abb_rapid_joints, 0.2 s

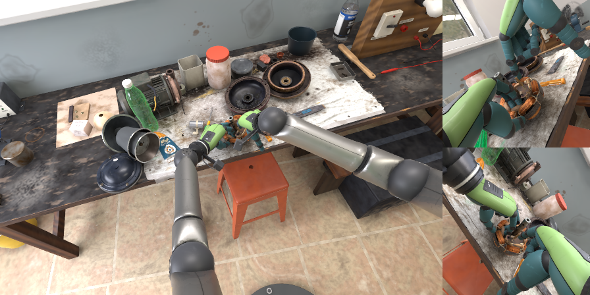R joints 46 6 -55 73 13 -70 28, 643 6 95, 7 -18 -98, 94 34 0, 72, tips 15 -12 123, 16 106 123, 6 44 74, -10 40 66, -22 39 59. L joints 37 7 -16 43 91 -43 -77, 700 68 34, 27 -51 -81, -65 53 -55, 21, tips 15 -30 124, 24 -64 125, 6 -68 125, -10 -43 56, -22 -42 51. Camera 161 197 779, 56 -10 -82, -25 -97 -5
T_ROB_R: MoveAbsJ [46.4,6.2,-54.8,73.0,13.0,-70.3,27.7], vmax, fine, tool0;
T_ROB_R: g_MoveTo 72.0;
T_ROB_R: Set_thumb [15.1,-12.2,123.0];
T_ROB_R: Set_index [15.5,105.9,123.2];
T_ROB_R: Set_middle [6.0,43.6,74.2];
T_ROB_R: Set_ring [-9.8,39.9,66.1];
T_ROB_R: Set_little [-21.7,39.2,59.4];
T_ROB_L: MoveAbsJ [36.6,6.8,-16.2,42.8,91.1,-43.0,-76.8], vmax, fine, tool0;
T_ROB_L: g_MoveTo 21.1;
T_ROB_L: Set_thumb [14.9,-30.1,123.8];
T_ROB_L: Set_index [23.6,-64.5,125.3];
T_ROB_L: Set_middle [5.9,-67.8,125.1];
T_ROB_L: Set_ring [-10.3,-42.9,56.2];
T_ROB_L: Set_little [-21.9,-41.6,50.8];

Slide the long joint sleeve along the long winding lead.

T_ROB_R: MoveAbsJ [46.2,6.1,-54.9,73.5,12.7,-70.8,28.1], vmax, fine, tool0;
T_ROB_R: g_MoveTo 71.9;
T_ROB_R: Set_thumb [14.9,-12.0,123.1];
T_ROB_R: Set_index [15.1,105.8,123.3];
T_ROB_R: Set_middle [5.9,43.3,74.7];
T_ROB_R: Set_ring [-9.8,40.1,66.2];
T_ROB_R: Set_little [-21.4,38.9,60.0];
T_ROB_L: MoveAbsJ [36.5,6.7,-16.0,42.7,91.3,-42.8,-77.1], vmax, fine, tool0;
T_ROB_L: g_MoveTo 6.4;
T_ROB_L: Set_thumb [19.8,-65.1,107.6];
T_ROB_L: Set_index [21.3,-45.2,118.0];
T_ROB_L: Set_middle [5.3,-50.3,117.7];
T_ROB_L: Set_ring [-10.4,-43.2,56.1];
T_ROB_L: Set_little [-21.6,-41.6,50.7];
